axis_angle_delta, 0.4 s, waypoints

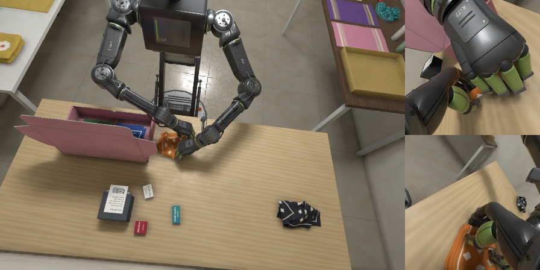R 445 103 16, 13 1 -99, -19 98 -1, 28, tips 15 25 124, 21 68 125, 4 68 125, -13 68 122, -28 70 109. L 544 120 17, 12 1 -99, -18 98 -1, 28, tips 15 -25 124, 21 -68 125, 4 -68 125, -13 -69 122, -28 -71 110. Base. Camera 939 134 1082, -43 5 -90, -8 99 10

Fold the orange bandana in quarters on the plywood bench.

right position: 0.0 -0.1 -0.4; rotation: 0.42 0.08 -0.90 0.5; gripper: 1.3; thumb: 0.0 0.7 0.0; index: 0.0 -0.8 0.0; middle: 0.0 -1.0 0.0; ring: 0.0 -0.9 0.0; little: 0.0 -0.9 0.0
left position: 0.0 0.1 -0.4; rotation: 0.92 0.38 -0.05 0.4; gripper: 1.2; thumb: 0.0 -0.9 0.0; index: 0.0 0.7 0.0; middle: 0.0 0.9 0.0; ring: 0.1 0.9 0.0; little: 0.0 1.1 0.0
base: 0.0 0.0 0.0
